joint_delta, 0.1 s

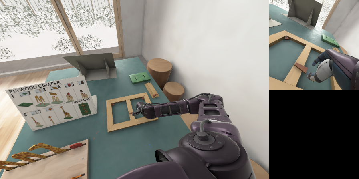R joints 39 62 -81 125 7 -64 107, 408 -181 851, 10 24 -97, 94 -33 1, 14, tips 13 21 105, 13 57 106, 6 36 62, -9 34 55, -18 33 49. Torso joints 725. Base. Head -24 48. Camera 122 -35 1445, 61 -27 -74, -41 -91 0

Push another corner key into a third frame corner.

R496485499487493498502500t500500500i500500500m500500500r500500500l500500500 B500500500 E501500
